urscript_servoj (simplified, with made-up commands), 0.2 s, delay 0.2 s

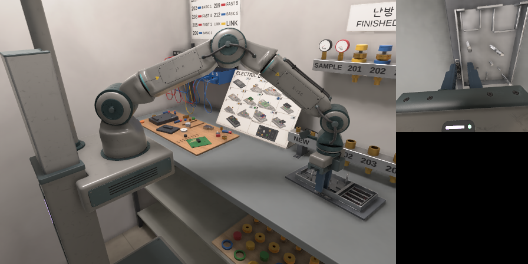R joints 39 62 -21 70 23 52 -147, 471 -491 32, 0 0 -100, 99 -11 0, 20. Torso joints 542. Base. Camera -220 -750 511, 57 72 -40, 77 -64 -5
servoj([0.6737, 1.0746, -0.3659, 1.2260, 0.4062, 0.9084, -2.5744])
rq_move(208)
set_torso([0.542])
set_base([0.000, 0.000, 0.0000])

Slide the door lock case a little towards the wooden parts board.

servoj([0.6740, 1.0715, -0.3640, 1.2299, 0.4036, 0.9069, -2.5822])
rq_move(254)
set_base([0.000, 0.000, 0.0003])
